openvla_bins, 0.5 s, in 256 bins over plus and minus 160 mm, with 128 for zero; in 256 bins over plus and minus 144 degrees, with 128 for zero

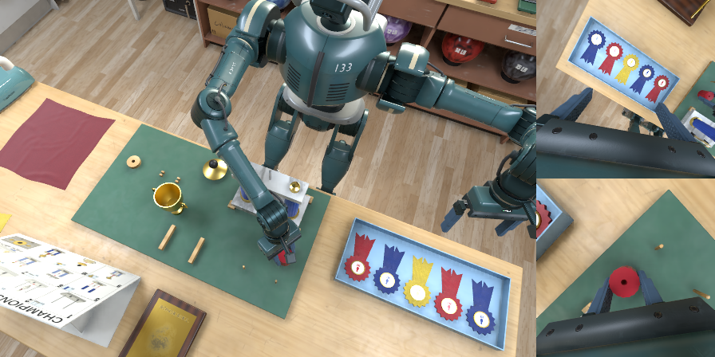R 47 223 945, 18 64 74, -80 53 -26, 43. L 452 109 719, -3 62 78, -100 -7 2, 110. Base. Camera 984, 1 -45 -90

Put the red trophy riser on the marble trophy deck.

125 83 58 128 128 128 78 128 128 128 128 128 128 255 128 128 128
